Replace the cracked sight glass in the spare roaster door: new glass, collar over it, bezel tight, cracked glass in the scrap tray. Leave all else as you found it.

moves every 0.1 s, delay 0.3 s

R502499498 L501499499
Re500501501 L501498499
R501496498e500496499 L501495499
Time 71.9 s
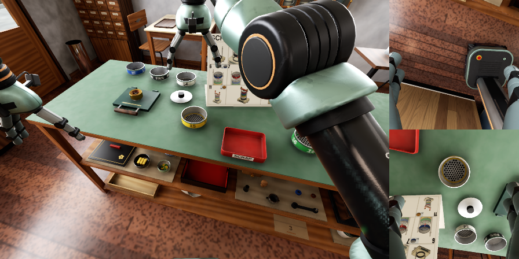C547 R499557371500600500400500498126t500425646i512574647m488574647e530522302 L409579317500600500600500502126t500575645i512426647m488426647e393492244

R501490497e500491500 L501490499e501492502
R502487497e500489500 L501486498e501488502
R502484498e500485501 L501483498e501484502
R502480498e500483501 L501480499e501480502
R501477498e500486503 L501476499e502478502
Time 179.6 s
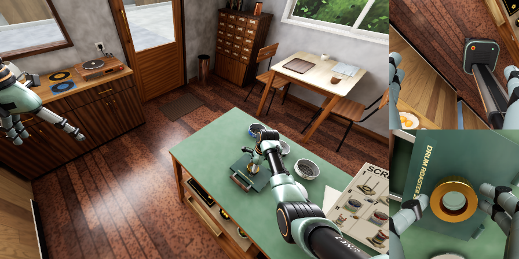C547 R574687358501600500520500598064t500459645i512540647m488539646e570621279 L409579317500600500600500502126t500575645i512426647m488426647e393492244

R501499499500448500500
R501499499500449500500
R500499499500449500500
R500499499500449500500
R500499499500448500500
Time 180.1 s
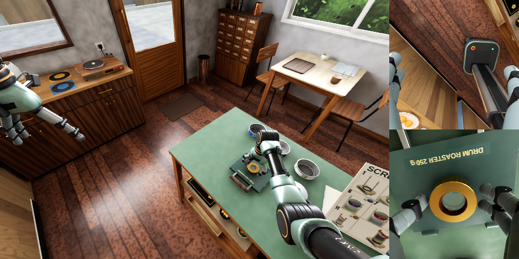C547 R574687358501600500430500571064t500459645i512540647m488539646e570622278 L409579317500600500600500502126t500575645i512426647m488426647e393492244

R501499499499448500500
R501499499499448500500
R501499499500448500500t500504500i500496500m500496500
R500499499500449500500t500510500i500495500m500495500
R500499499500452500500t500505500i500495500m500495500
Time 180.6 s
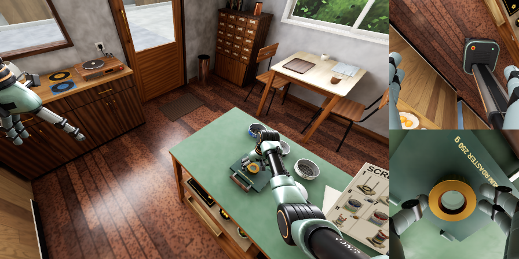C547 R574687358500600500402500481064t500459645i512540647m488539646e570622278 L409579317500600500600500502126t500575645i512426647m488426647e393492244

R500499499500471500500t500500501i500495500m500495500
Rt500498500i500495500m500495500
R500499499500503500500t500501500i500499500m500500501
R500499499500510500500t500514497i500492498m500492498
R500499499501527500500t500526493i500482496m500483496
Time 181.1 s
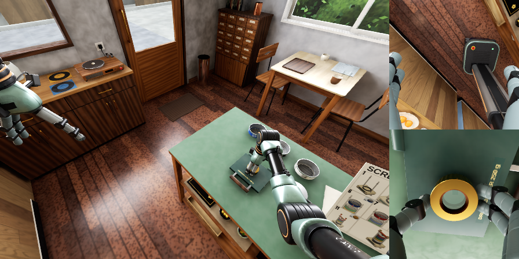C547 R574687358500600500440500420054t500463646i512534647m488534646e570622278 L409579317500600500600500502126t500575645i512426647m488426647e393492244

R500500499501544500500t500534489i500475493m500476493
R500500499500551500500t500532489
R500500499500552500500t500533488i500474492m500476493
R499500498500553500500t500532489i500475493
R499500498501554500500m500477493
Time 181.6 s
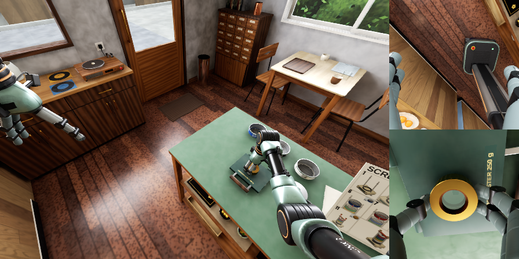C547 R574687358501600500410501457049t500466645i512532646m488531646e570622278 L408579317500600500600500502126t500575645i512426647m488426647e393492244

R499500498501552500500t500531490m500478494
R499499498500552500500
R499500498500552501500
R499500499500553500500
R498499499500554500500t500530490i500476494
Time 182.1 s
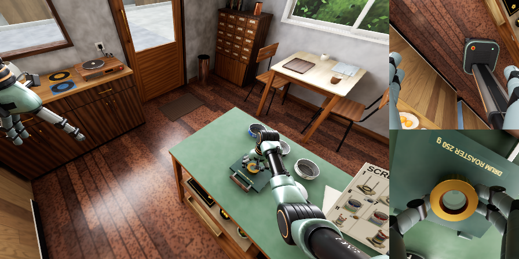C547 R575687358501600501415501553049t500466645i512532646m488531646e570622278 L408579317500600500600500502126t500575645i512426647m488426647e393492244

R498499499501553500500
R498500499501552500500
R498499499500552501500
R498499499500552501500
R498500500501553500500
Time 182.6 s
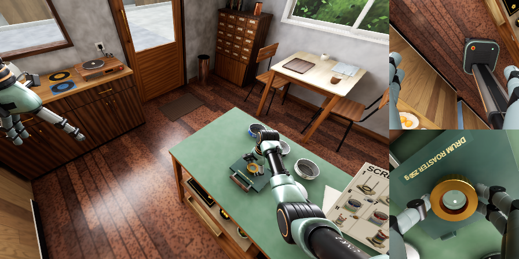C547 R575687358501600500498500600049t500466645i512532646m488531646e570622278 L408579317500600500600500502126t500575645i512426647m488426647e393492244

R498499500501553500500
R498499500501553500500
R498500500500552500500
R499499500500552500500
R499499500501552500500
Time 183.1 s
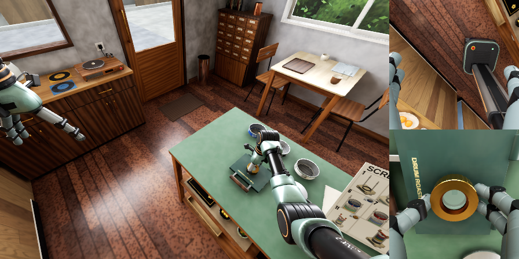C547 R575687358501600500583500555049t500466645i512532646m488531646e570622279 L408579317500600500600500502126t500575645i512426647m488426647e393492244

R499499500501553500500
R499499500501553500500
R500499500501550500500
R500499500500531500500
R500499500500512500500
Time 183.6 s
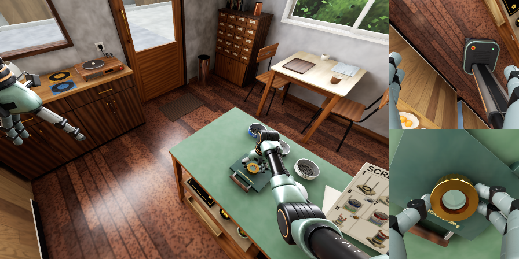C547 R575687358500600500588499452049t500466645i512532646m488531646e570622278 L408579317500600500600500502126t500575645i512426647m488426647e393492244

hold
hold
Rt500522494i500481496m500483496
Rt500508499i500494499m500494499
Rt500499500i500501500m500501500
Rt500498500i500502500m500502500
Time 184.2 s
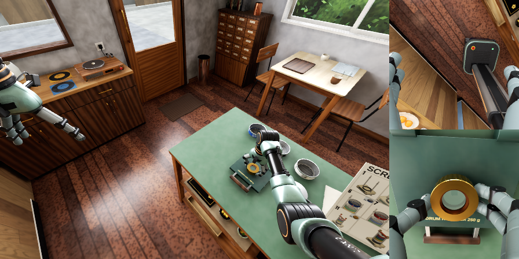C547 R575687358501600500573499431049t500466645i512533646m488532646e570622279 L409579317500600500600500502126t500575645i512426647m488426647e393492244

Rt500497500i500503500m500502500
Rt500496500i500503500m500503500
Rt500493500i500506500m500507500
Rt500495500m500506500
Ri500503500m500504500
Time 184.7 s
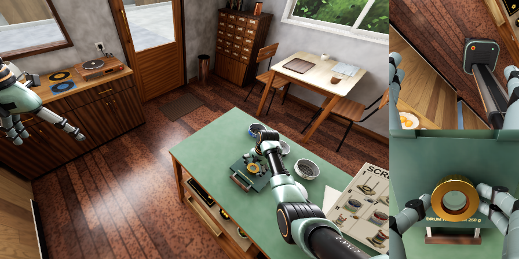C547 R574687358501600500571499430056t500463645i512536647m488536646e570621279 L409579317500600500600500502126t500575645i512426647m488426647e393492244

hold
R500497499t500496501i500504500m500504500
R500486499t500493501i500507500m500507500
R500474498t500494500
R500469492504499500500
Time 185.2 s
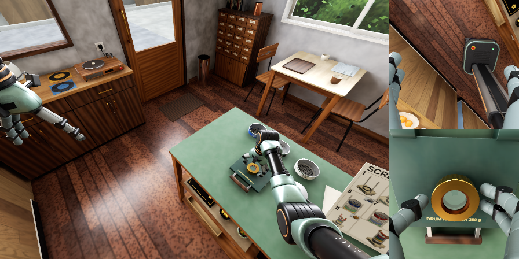C547 R574687358501600500571500430067t500457645i512541647m488542647e570622278 L409579317500600500600500502126t500575645i512426647m488426647e393492244

R499469486507497499500i500502500
R498473478511495498500
R497476474515494497500
R497477471516494496500
R497478470516494496500
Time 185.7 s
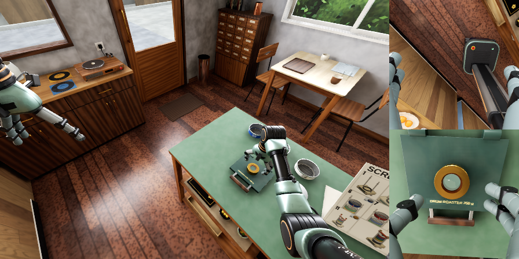C547 R574672353502599511574506433079t500451645i512547647m488547647e572627268 L409579317500600500600500502126t500575645i512426647m488426647e393492244

R497480472516494497500
R498481474515494497500
R498484479511495497500
R499489486508497498500
R499495493
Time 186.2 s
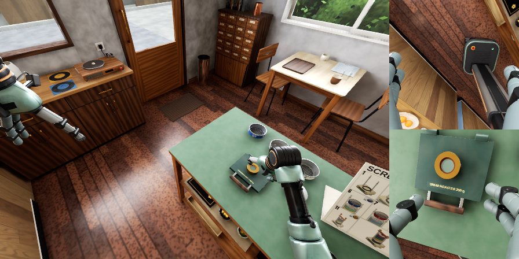C547 R572660339506591540582519446079t500451645i512548647m488548647e577633241 L409579317500600500600500502126t500575645i512426647m488426647e393492244

R500499498501499500500
hold
hold
hold
hold
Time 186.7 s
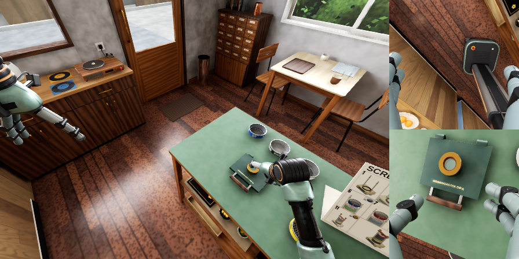C547 R572657336506588547584521450079t500451645i512548647m488548647e578633234 L409579317500600500600500502126t500575645i512426647m488426647e393492244

hold
hold
hold
hold
hold
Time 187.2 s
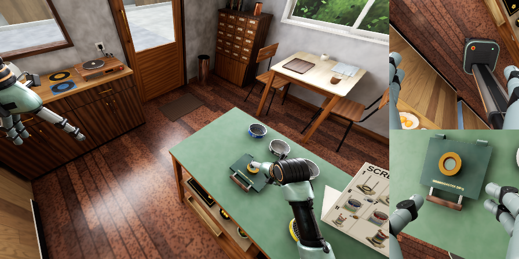C547 R572657336506588547584521450079t500451645i512548647m488548647e578633234 L409579317500600500600500502126t500575645i512426647m488426647e393492244

hold
hold
hold
hold
hold
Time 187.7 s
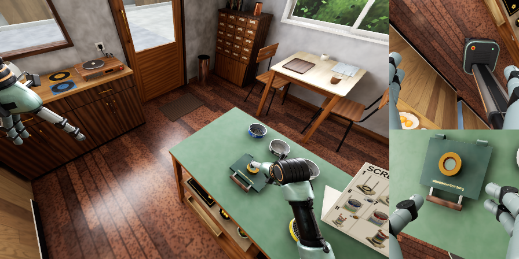C547 R572657336506588547584521450079t500451645i512548647m488548647e578633234 L409579317500600500600500502126t500575645i512426647m488426647e393492244

done
